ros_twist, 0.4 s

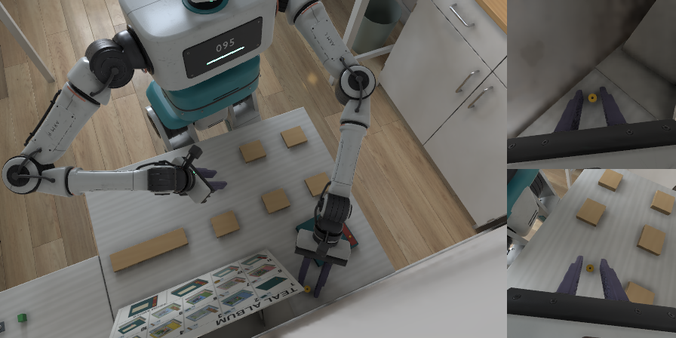R 280 -122 41, -8 55 -83, 99 15 0, 36. L 674 -71 18, 43 -47 -77, -73 -68 0, 36. Base. Camera 681 -284 1024, -34 25 -90, 54 84 3

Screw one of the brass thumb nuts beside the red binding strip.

right_twist: {linear: {x: 0.000, y: 0.000, z: 0.000}, angular: {x: 0.00, y: 0.00, z: 0.00}}
right_gripper: {position: 0.036}
left_twist: {linear: {x: -0.001, y: 0.000, z: 0.000}, angular: {x: 0.00, y: 0.00, z: 0.00}}
left_gripper: {position: 0.012}
cmd_vel: {linear: {x: 0.000, y: 0.000}, angular: {z: 0.000}}
